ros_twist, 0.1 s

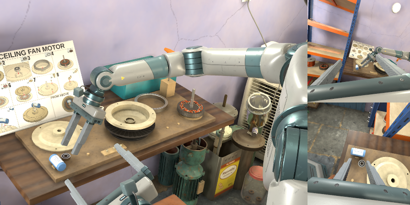R 746 -133 74, 23 43 -87, 87 -49 -1, 54. L 503 202 306, 77 -63 -8, -54 -72 43, 128. Base. Camera 190 914 920, 23 -85 -48, -95 -31 10

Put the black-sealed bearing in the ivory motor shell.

right_twist: {linear: {x: 0.032, y: 0.007, z: -0.052}, angular: {x: -0.02, y: -0.02, z: 0.22}}
right_gripper: {position: 0.054}
left_twist: {linear: {x: 0.000, y: 0.000, z: 0.000}, angular: {x: 0.00, y: 0.00, z: 0.00}}
left_gripper: {position: 0.128}
cmd_vel: {linear: {x: 0.000, y: 0.000}, angular: {z: 0.00}}
